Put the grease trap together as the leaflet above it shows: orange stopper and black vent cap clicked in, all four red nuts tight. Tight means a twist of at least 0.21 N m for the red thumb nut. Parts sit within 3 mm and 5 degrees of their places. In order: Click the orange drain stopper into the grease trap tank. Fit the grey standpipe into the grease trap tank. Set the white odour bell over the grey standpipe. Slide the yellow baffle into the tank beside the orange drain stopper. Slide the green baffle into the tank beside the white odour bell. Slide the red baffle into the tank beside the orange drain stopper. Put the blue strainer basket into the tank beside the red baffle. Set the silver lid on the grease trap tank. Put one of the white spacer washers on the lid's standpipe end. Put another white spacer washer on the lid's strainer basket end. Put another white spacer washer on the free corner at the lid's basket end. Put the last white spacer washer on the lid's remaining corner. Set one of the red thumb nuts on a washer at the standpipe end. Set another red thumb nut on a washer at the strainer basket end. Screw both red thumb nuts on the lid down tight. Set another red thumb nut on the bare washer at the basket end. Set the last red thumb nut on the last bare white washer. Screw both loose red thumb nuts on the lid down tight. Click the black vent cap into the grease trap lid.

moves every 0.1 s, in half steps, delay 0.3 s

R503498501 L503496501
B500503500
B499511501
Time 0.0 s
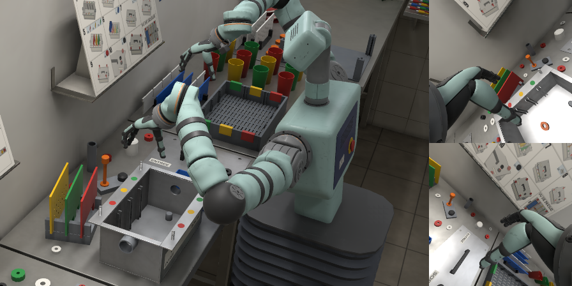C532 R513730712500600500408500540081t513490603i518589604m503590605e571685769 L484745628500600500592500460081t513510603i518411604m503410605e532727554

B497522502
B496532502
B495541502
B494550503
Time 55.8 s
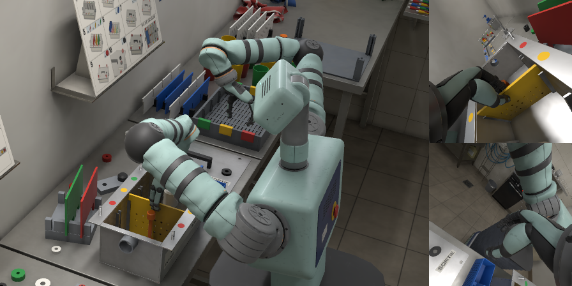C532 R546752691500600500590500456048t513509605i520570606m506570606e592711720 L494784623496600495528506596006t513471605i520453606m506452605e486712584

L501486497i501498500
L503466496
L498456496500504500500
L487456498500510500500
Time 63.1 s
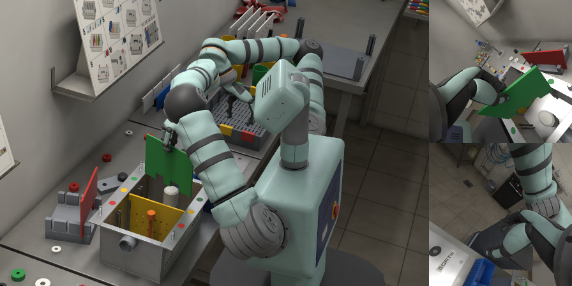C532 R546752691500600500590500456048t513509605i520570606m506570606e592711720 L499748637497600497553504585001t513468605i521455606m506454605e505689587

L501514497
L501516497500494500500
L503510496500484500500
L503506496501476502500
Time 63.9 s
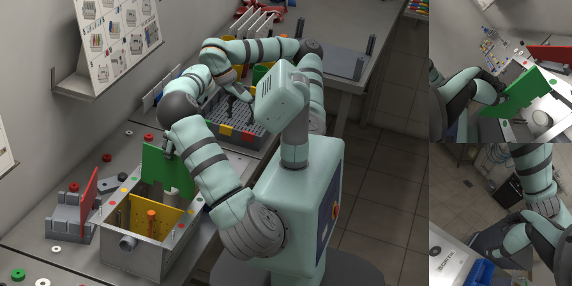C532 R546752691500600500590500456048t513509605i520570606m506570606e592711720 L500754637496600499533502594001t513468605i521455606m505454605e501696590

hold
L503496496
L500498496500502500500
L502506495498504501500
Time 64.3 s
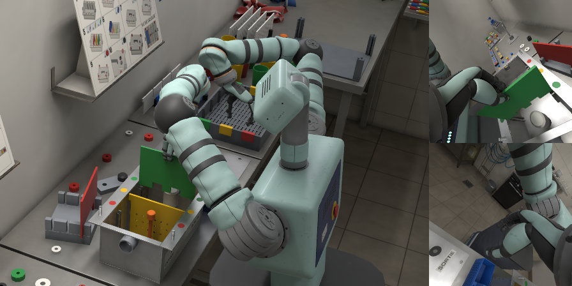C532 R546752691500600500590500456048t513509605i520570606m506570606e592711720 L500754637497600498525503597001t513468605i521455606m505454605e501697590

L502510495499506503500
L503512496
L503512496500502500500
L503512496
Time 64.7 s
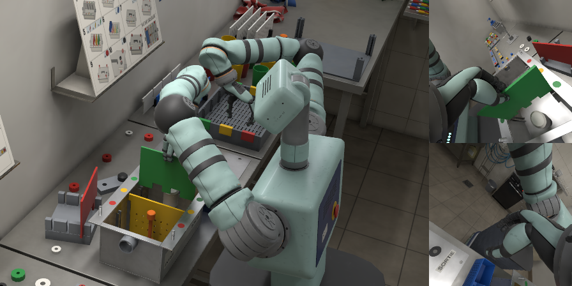C532 R546752691500600500590500456048t513509605i520570606m506570606e592711720 L500755637496600498527503596001t513468605i521455606m505454605e501697590

L501508497
L501502497t502490497i499505499
hold
hold
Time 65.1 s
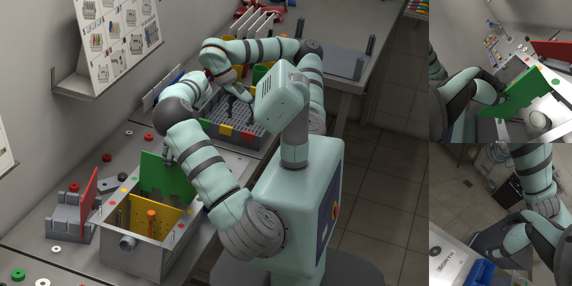C532 R546752691500600500590500456048t513509605i520570606m506570606e592711720 L500759637496600497529504596001t513468605i521455606m505454605e500699591

hold
L503512496
L501528497
L501536497
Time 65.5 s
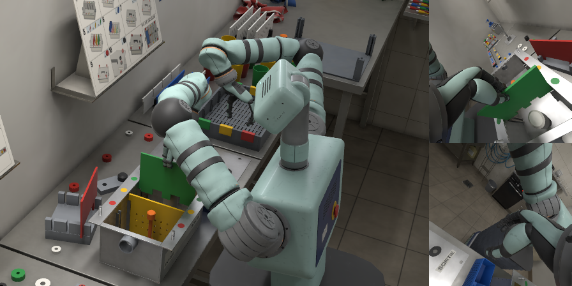C532 R546752691500600500590500456048t513509605i520570606m506570606e592711720 L500759637496600497529504596001t513468605i521455606m505454605e500699591

L503538496
L503540496
L502540495
L500538496
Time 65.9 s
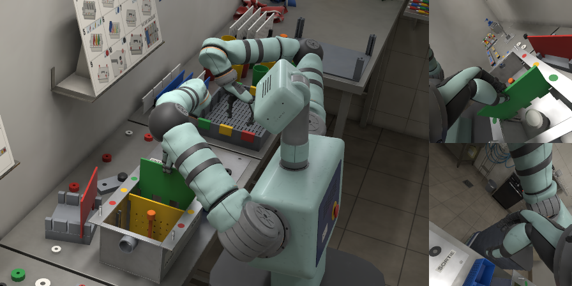C532 R546752691500600500590500456048t513509605i520570606m506570606e592711720 L500765637496600497529504596001t513468605i521455606m505454605e498703592

L501538497
L501538497
L503536496t501493498i499504499m500503499
L503526496t500497499i500501499m500501499
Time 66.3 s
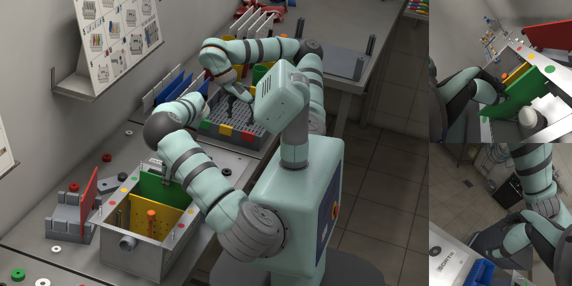C532 R546752691500600500590500456048t513509605i520570606m506570606e592711720 L500775637496600497529504596001t513468605i521455606m505454605e495710593

L501514497t500501500i500499500m500499500
L501504497t500501500i500498500m500499500
Lt500501500i500497501m500498500
Lt500502500i500496501m500497500
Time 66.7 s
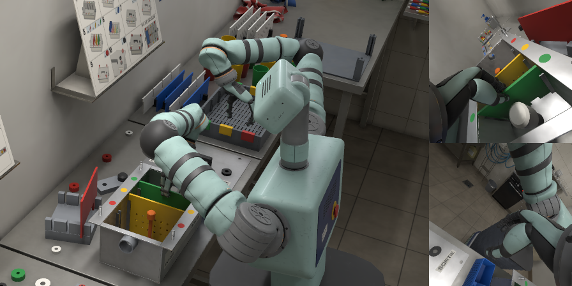C532 R546752691500600500590500456048t513509605i520570606m506570606e592711720 L500783637496600497529504596001t513468605i521455606m506454605e494716594

Lt500505500i500491500m500494500
Lt500507499i499489499m500494500
Lt500503499i499492498
Li500496499
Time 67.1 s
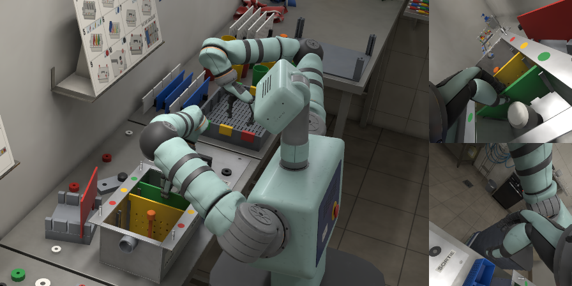C532 R546752691500600500590500456048t513509605i520570606m506570606e592711720 L500784637496600497529504596005t513471605i521454607m506452605e494717594

hold
L501482497i500501500e500498500
L501464497
L495456496500506500500
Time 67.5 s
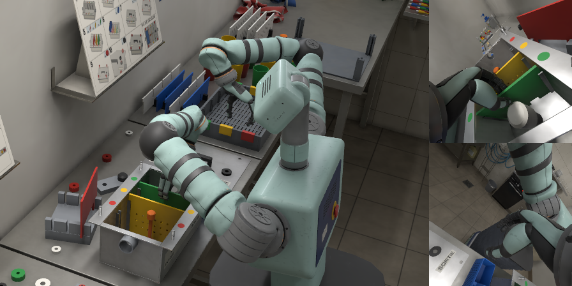C532 R546752691500600500590500456048t513509605i520570606m506570606e592711720 L500784637496600497529504596017t513475604i520445605m506446605e494717594

L486458494500512500500
L464464492500528500500
L439470487501548497500
L426474485501558497500
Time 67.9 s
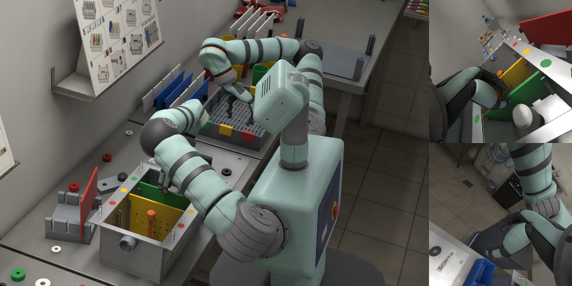C532 R546752691500600500590500456048t513509605i520570606m506570606e592711720 L499778637496600498531504595016t513475604i520446605m506446605e494713593

L420478486500562500500
L420482486500564500500
L422482485499564498500e463492438
L422482485499562498500
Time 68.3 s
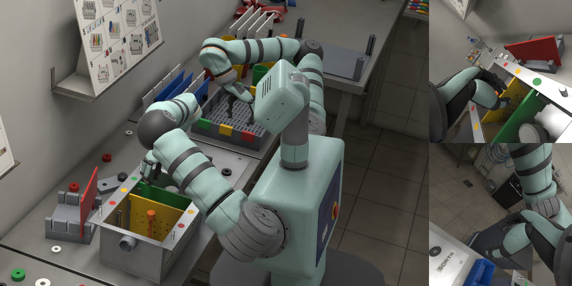C532 R546752691500600500590500456048t513509605i520570606m506570606e592711720 L485771635497600499564502577016t513475604i520446605m506446605e490703583

L420486486502562499500
L421490487502562499500
L423492486499560498500
L437498488500550500500
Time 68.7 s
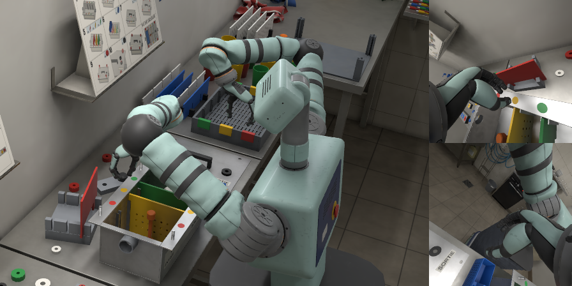C532 R546752691500600500590500456048t513509605i520570606m506570606e592711720 L467768632498600500593502537016t513475604i520446605m506446605e482701568

L457504491500536500500
L477506494500520500500
hold
hold
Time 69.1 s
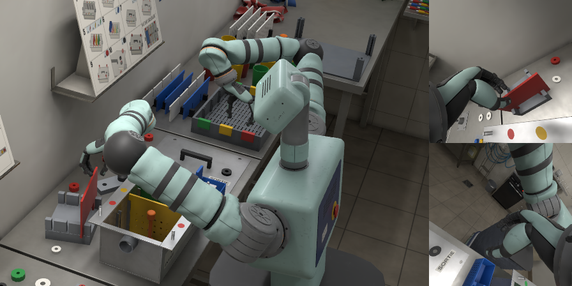C532 R546752691500600500590500456048t513509605i520570606m506570606e592711720 L451767630500600500600500496016t513475604i520446605m506446605e477705555

hold
hold
L501512497502500499500
L501526497
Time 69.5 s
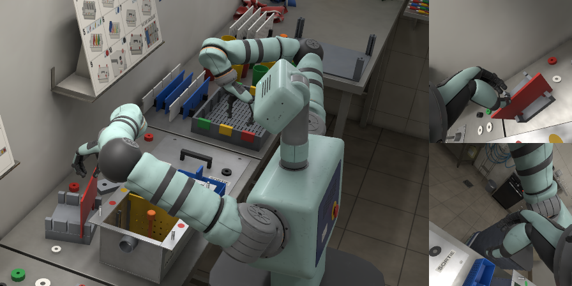C532 R546752691500600500590500456048t513509605i520570606m506570606e592711720 L449768630499600500600500490016t513475604i520446605m506446605e476706554

L501528497
L502526499t500498500i500503500m500503500
L504524498t500496500i500505500m500505500
L503520496i500505500m500505500
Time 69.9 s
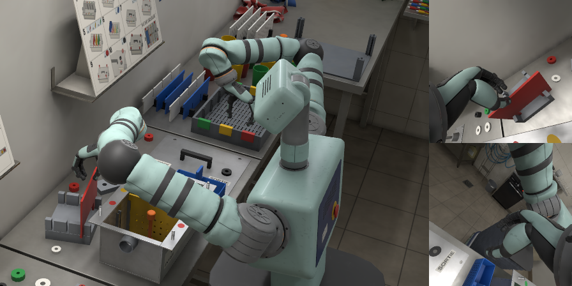C532 R546752691500600500590500456048t513509605i520570606m506570606e592711720 L449772630500600500600500491016t513475604i520446605m506446605e475708555

L503510496t500496500i500505500m500505500
L501502497t500496500i500505500m500505500
L501498497i500505500m500505500
Lt500496500i500506500m500505500
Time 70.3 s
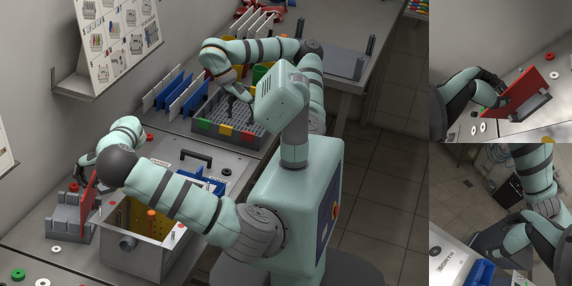C532 R546752691500600500590500456048t513509605i520570606m506570606e592711720 L449777630500600500600500490010t513472604i520450605m506450605e474710555

Lt500498499i499501499m500501499
Lt501494498i499502498m499502498
Lt501491497i499502498m499502498
Lt501492497
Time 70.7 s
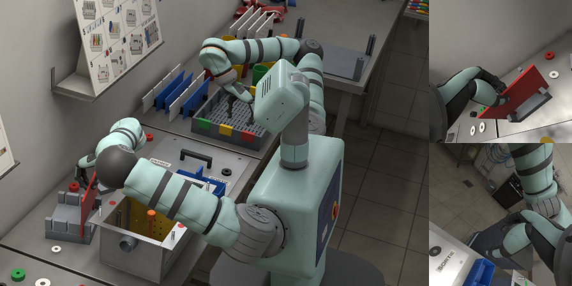C532 R546752691500600500590500456048t513509605i520570606m506570606e592711720 L449778630500600500600500491002t513470605i521455606m506455606e474711556

L501492497i499504499m500504499
L501476497m500504498
L503458496
L503442496
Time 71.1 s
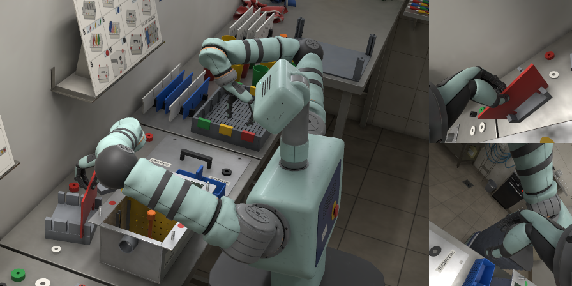C532 R546752691500600500590500456048t513509605i520570606m506570606e592711720 L449778630500600500600500491001t513468604i520455605m505454605e474711556

L502428499
L501410497
L504396495500498500500e519460492
L519390492500488500500
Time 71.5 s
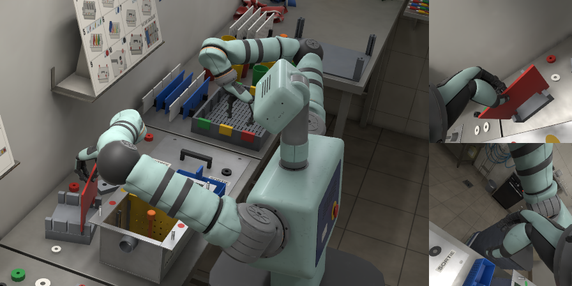C532 R546752691500600500590500456048t513509605i520570606m506570606e592711720 L449768630500600500600500490001t513469604i520455605m506455605e477704554

L534394487500476500500
L559414483499460503500
L579442479499446503500
L586476475499440503500
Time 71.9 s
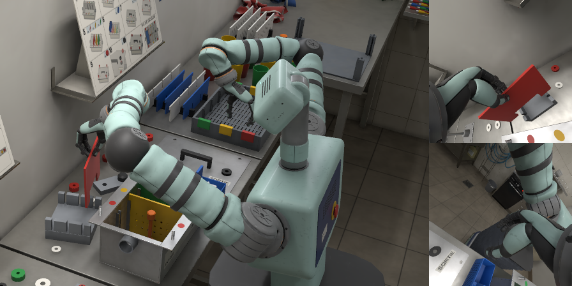C532 R546752691500600500590500456048t513509605i520570606m506570606e592711720 L452746629500600501600500497001t513469604i520455605m506455605e483693553

L586504470498438501500
L581524464496438502500
L576536455496438502500
L569538446498440501500
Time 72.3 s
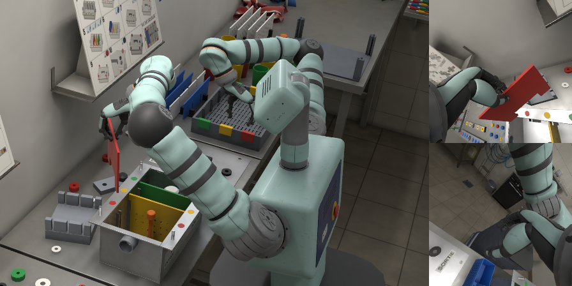C532 R546752691500600500590500456048t513509605i520570606m506570606e592711720 L466736625498600500595502531001t513469604i520455605m506455605e491684558

L559534440497444499500
L539526450497460499500
L520518465497476499500
L509510479497486499500
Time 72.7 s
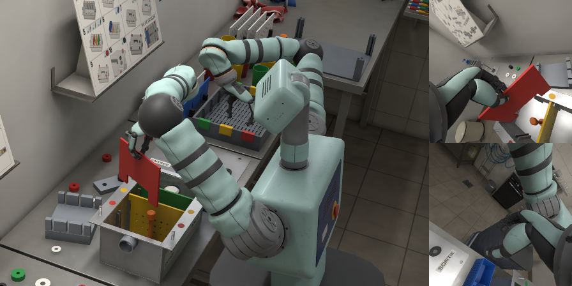C532 R546752691500600500590500456048t513509605i520570606m506570606e592711720 L483743616497600498571503570001t513469604i520455605m506455605e494682562

L506504490
L502500495500498500500e493508499
Lt500493498m500503499
hold
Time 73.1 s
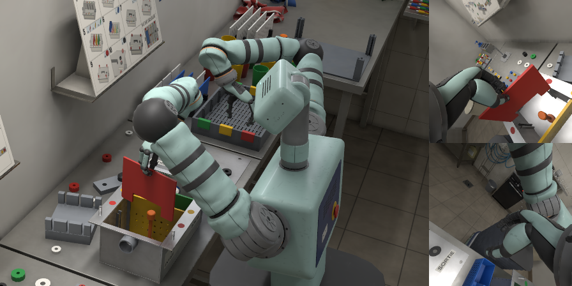C532 R546752691500600500590500456048t513509605i520570606m506570606e592711720 L488748609498600496554505584001t513469604i520455605m506455605e492684561

hold
L503504496498502501500
L500510496499504503500
L500514496
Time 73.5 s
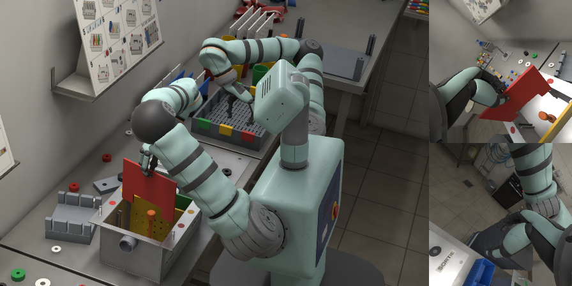C532 R546752691500600500590500456048t513509605i520570606m506570606e592711720 L488748608498600496554504584001t513469604i520455605m506455605e491685560

L503516496500498500500
L501512497500488500500
L501508497500478500500
L503506496500474500500
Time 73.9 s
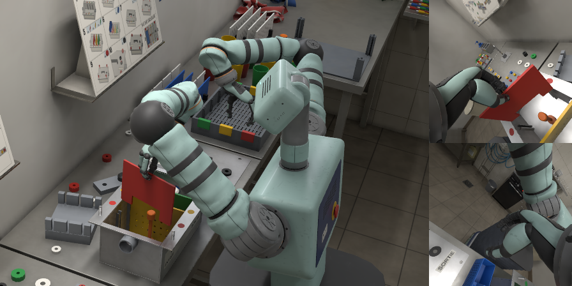C532 R546752691500600500590500456048t513509605i520570606m506570606e592711720 L488751608497600496555506583001t513469604i520455605m506455605e490687561

L501504497500474500500
L501502497500484500500
hold
hold
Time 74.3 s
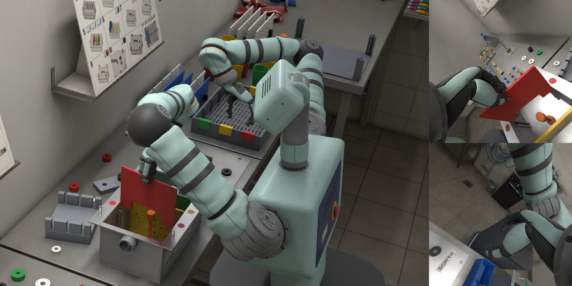C532 R546752691500600500590500456048t513509605i520570606m506570606e592711720 L488753608497600495543506590001t513469604i520455605m506455605e489689563

hold
L501502497500496500500
L501510497497492499500
L501512497497494499500
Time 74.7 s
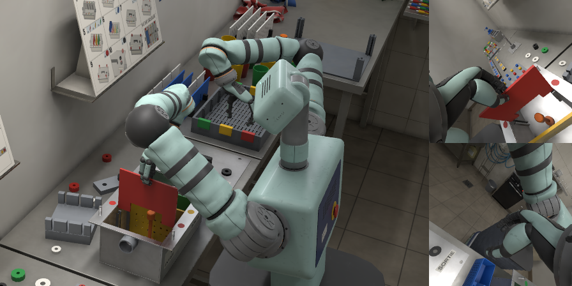C532 R546752691500600500590500456048t513509605i520570606m506570606e592711720 L488754608498600495536506593001t513469604i520455605m506455605e488690564

L501512497
L501512497
L503512496
hold
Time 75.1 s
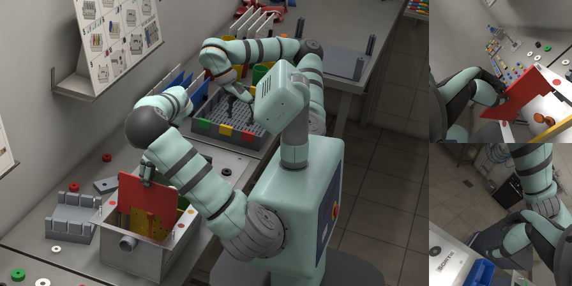C532 R546752691500600500590500456048t513509605i520570606m506570606e592711720 L488756608498600493533507594001t513469604i520455605m506455605e487692565

hold
hold
L501512497
L501528497
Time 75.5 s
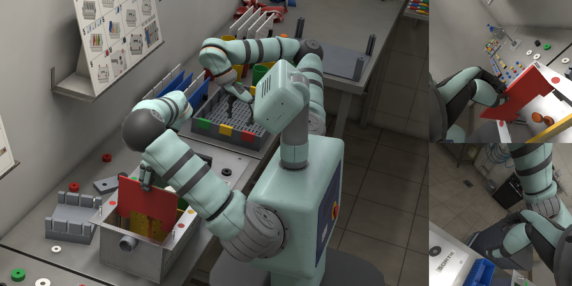C532 R546752691500600500590500456048t513509605i520570606m506570606e592711720 L488759608498600493533507594001t513469604i520455605m506455605e486693565

L501536497
L501540497m499504498e480540508
L501540497
L503540496
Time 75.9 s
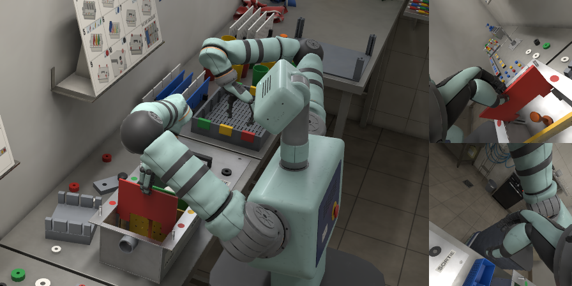C532 R546752691500600500590500456048t513509605i520570606m506570606e592711720 L488763608498600493533507594001t513469604i520455605m506455605e484697567

L503540496
L501540497
L501538497
L503534496t500495499i500503499
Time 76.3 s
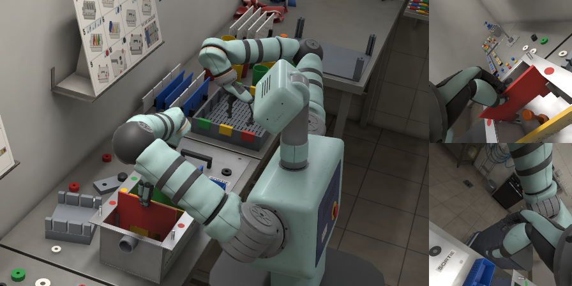C532 R546752691500600500590500456048t513509605i520570606m506570606e592711720 L488773608498600493533507594001t512469604i520455605m505455605e480705568

L503526496t500498500i500501500m500501500
L501514497t500501500i500499500m500499500
L501506497i500498500m500498500
Lt500502500i500498500m500498500
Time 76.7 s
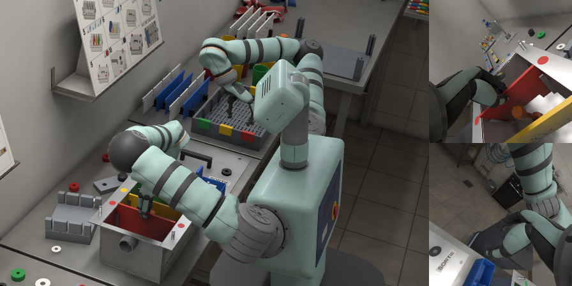C532 R546752691500600500590500456048t513509605i520570606m506570606e592711720 L488782608498600493533507594001t512469604i520455605m505455605e478711570

Lt500502500i500497500m500497500
Lt500505500i500494500m500494500
Lt500504500
Lt500502500
